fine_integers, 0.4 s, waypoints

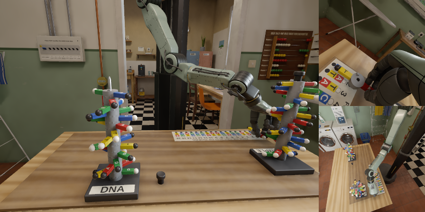R -24 626 50, -4 4 -100, -75 66 5, 9, tips 19 43 148, 30 71 150, 8 71 149, -13 49 72. Base. Camera 742 772 342, -68 -69 -26, -72 70 1
-2368,62593,4969,12830,-28478,-810,858,1934,4289,14805,3017,7057,14960,792,7057,14895,-1344,4904,7203,0,0,0

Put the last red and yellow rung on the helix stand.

1647,59133,10136,10770,-29349,-750,0,2039,5770,14304,2926,6345,14710,738,6450,14621,-1345,5054,6810,-3,-1,4
